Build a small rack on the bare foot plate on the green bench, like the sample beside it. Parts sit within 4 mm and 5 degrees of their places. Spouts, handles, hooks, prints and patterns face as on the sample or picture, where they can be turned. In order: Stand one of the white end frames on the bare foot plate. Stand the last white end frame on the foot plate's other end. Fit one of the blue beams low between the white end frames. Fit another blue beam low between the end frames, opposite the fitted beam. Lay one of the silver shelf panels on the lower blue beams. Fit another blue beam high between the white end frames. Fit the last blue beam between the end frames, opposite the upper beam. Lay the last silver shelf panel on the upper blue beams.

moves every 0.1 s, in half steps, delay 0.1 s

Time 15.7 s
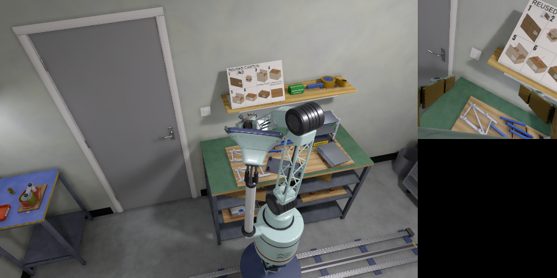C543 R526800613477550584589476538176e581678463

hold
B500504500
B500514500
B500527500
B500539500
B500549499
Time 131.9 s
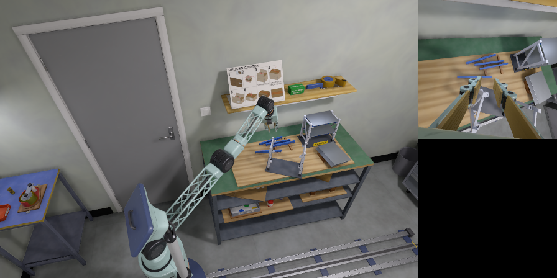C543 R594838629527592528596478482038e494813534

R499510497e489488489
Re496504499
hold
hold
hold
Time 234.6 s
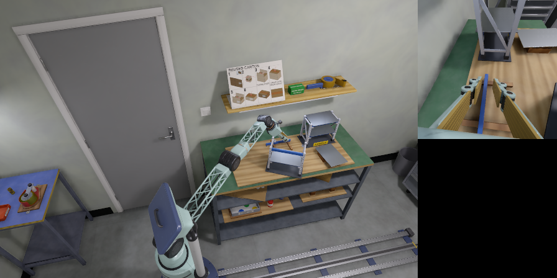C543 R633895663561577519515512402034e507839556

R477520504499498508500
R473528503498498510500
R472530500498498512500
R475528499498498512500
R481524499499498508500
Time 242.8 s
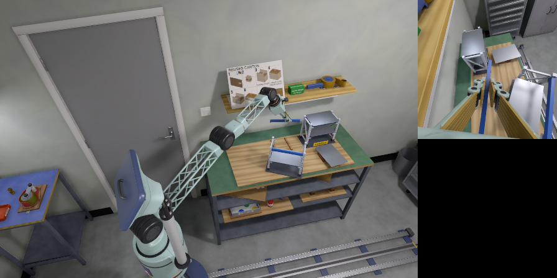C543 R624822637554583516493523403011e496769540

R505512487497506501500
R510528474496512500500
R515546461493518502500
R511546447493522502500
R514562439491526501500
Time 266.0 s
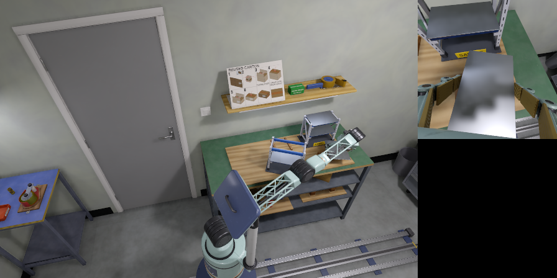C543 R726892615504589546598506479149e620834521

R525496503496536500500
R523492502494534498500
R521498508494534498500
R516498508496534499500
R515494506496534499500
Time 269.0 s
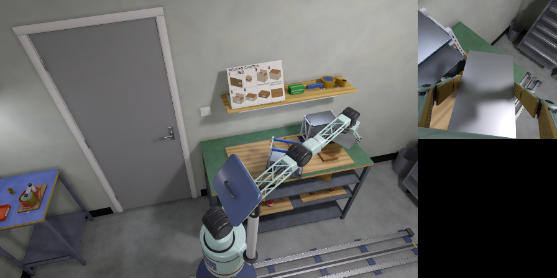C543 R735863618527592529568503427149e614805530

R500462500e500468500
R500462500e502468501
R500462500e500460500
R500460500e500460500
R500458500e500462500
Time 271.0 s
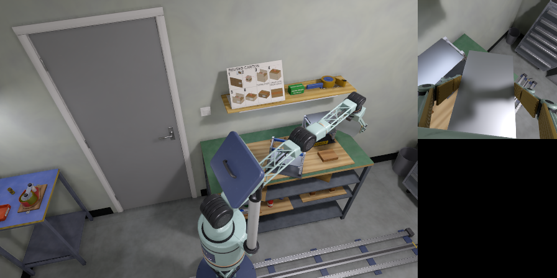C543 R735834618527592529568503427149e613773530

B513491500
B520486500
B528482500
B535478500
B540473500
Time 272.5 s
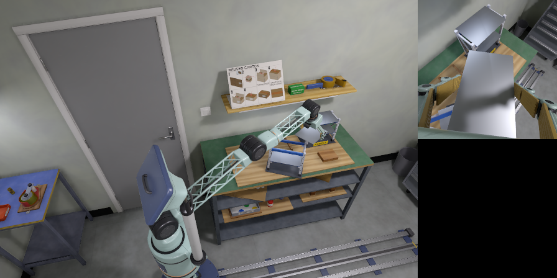C543 R657834606527592529568503427149e536773518

B545470500
B540474500
B533478500
B527482500
R500500500499500502500 B520487500
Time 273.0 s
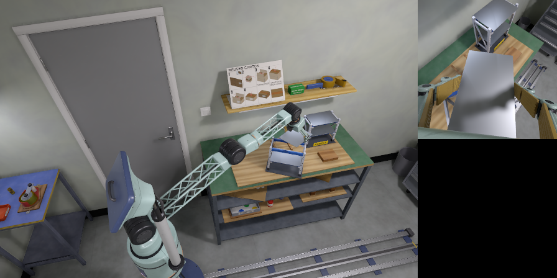C543 R629833602528591529568503427149e508772514

B513491500
hold
R497502497
hold
hold
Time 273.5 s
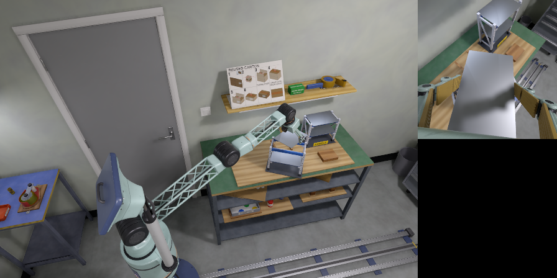C543 R622834601527592529568503427149e501775513

hold
hold
R502498501500506500500
R504500501501514498500
R505502504499520497500
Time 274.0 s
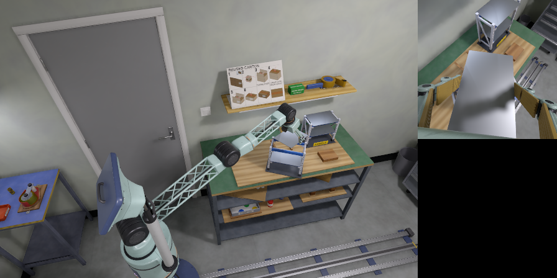C543 R622834600528592528566503425149e501776513

R503494503497526497500
R507498505497530497500
R503502503498534495500
R502498501498536495500
R500498500498536495500
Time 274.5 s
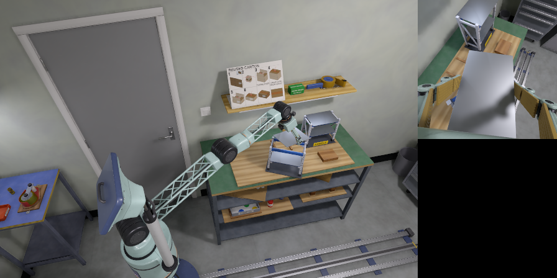C543 R623834601537591518542501409149e497774517

R500508500498536495500
R495504496498536493500
R495504496499534491500
R493508497500534494500
R491510495500536494500
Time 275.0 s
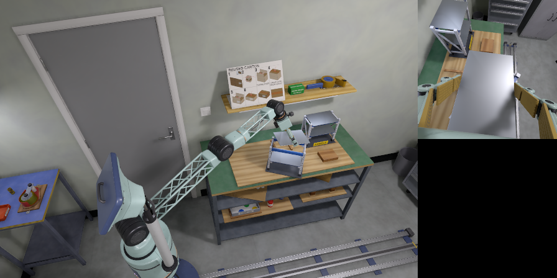C543 R623836600546589503506500400149e492775525

R492514493500536494500
R490514492499534491500
R489512489499532491500
R486508491500528494500
R488510491501522496500
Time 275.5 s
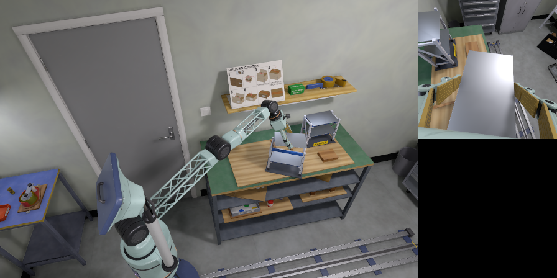C543 R621839598550586490477502403149e489779530

R490508492500516496500
R493500495499510497500
R498500499500506500500
Re500500500
Re494474498
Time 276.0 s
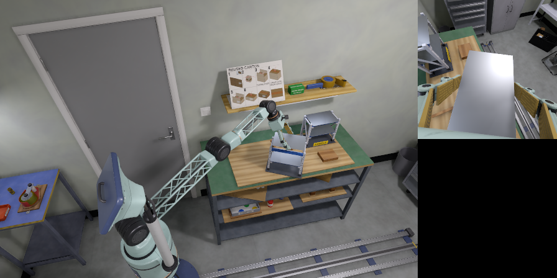C543 R619841597550585484466503406149e488784533

Re497484497
Re499498497
hold
hold
R499514497
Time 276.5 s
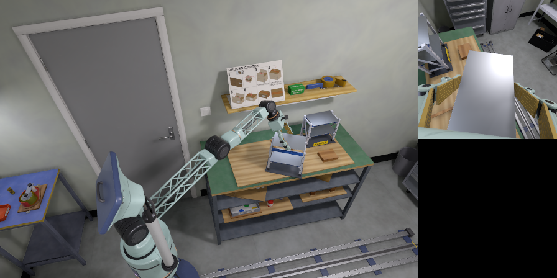C543 R619840597551585484466503406149e488781533

R495530496497502501500
R496528499
R500522500497500501500
R499510497
R500508500
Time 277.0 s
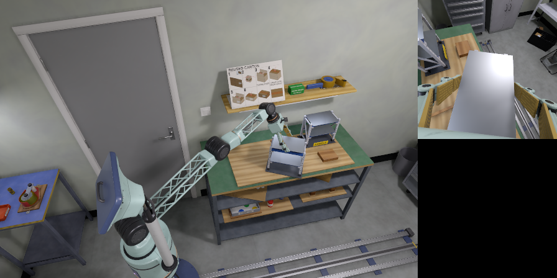C543 R619847597550585483466501406149e488783533

R498502499
R500500500
hold
hold
hold
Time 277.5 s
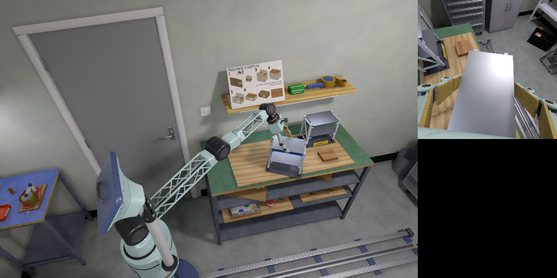C543 R619847596550585482466501406149e488784533

hold
hold
R502498501
hold
hold
hold
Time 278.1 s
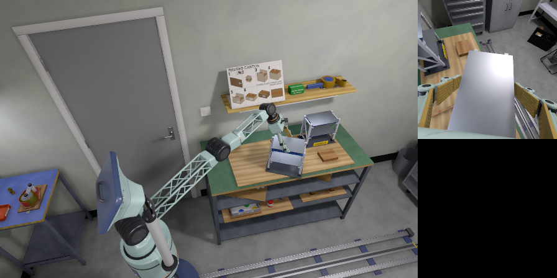C543 R619848597549585483466501406149e489786533

hold
R498500499
R498500499
hold
hold
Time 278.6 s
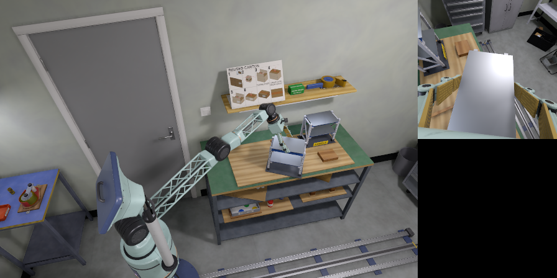C543 R619848596550585482465501406149e488784533

R500500500
hold
hold
hold
hold
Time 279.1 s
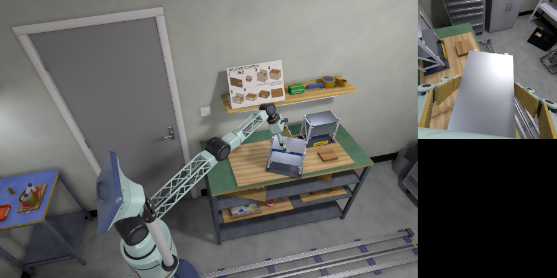C543 R619848597550585482466501406149e489785533

R500502500
R500504500
R500504500e499508502
R498504499e501512503
R498508499e501512503
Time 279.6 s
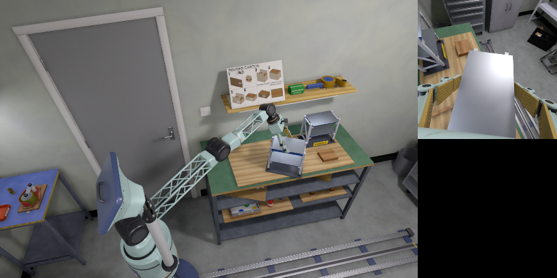C543 R619849597549585482466501406149e489786533

R500506500e500508500
R500506500e502510501
R500506500e500508500
R500506500
R500504500
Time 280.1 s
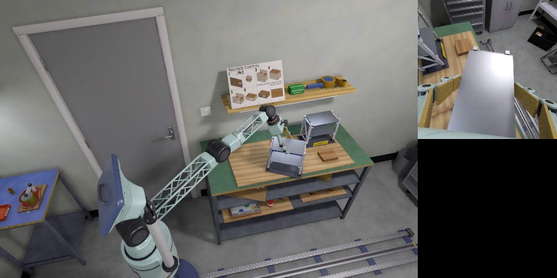C543 R619852596550585482466501406149e489789533

R498502499e501504503
Re502504501
R500502500
hold
hold
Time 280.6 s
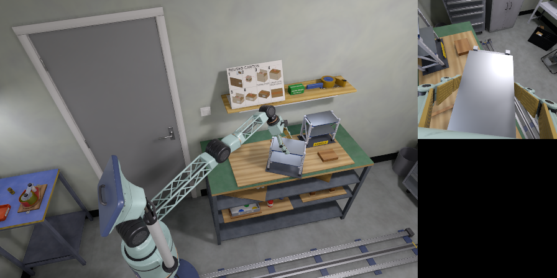C543 R619852597550585483466501406149e488789533

R498502499498500499520
hold
hold
R501502498
hold
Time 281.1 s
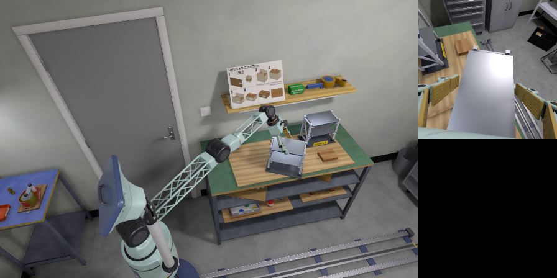C543 R619852597550585482466501406166e488788533

hold
hold
R500484500
R500458500501500498500
R497428497501500496500
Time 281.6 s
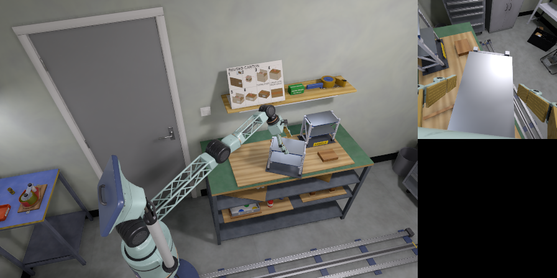C543 R619850597550585482466501406170e488790534

R490400492501502496500
R485392488501504498500
R482402485500504500500
R481414482500504500500
R482436485502504501500
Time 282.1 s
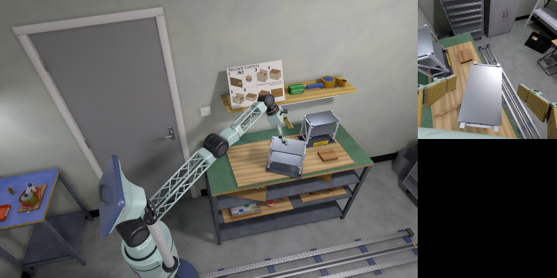C543 R616823594552584482464503407170e486776532

R492470493
R496488494
hold
hold
hold
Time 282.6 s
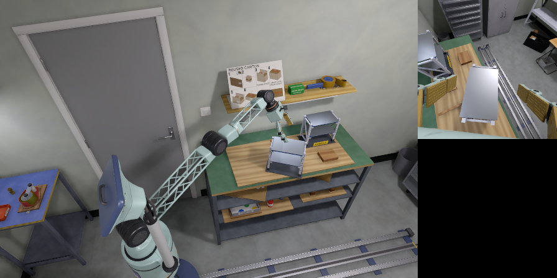C543 R614817593551584482462503407170e484769531

hold
hold
hold
hold
hold
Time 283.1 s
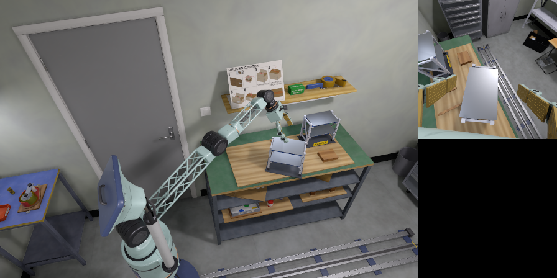C543 R614817592551584482462503407170e484770531

hold
hold
hold
hold
hold
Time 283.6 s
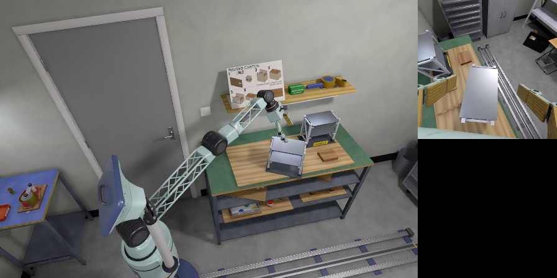C543 R614817592551584482462503407170e484770531

done
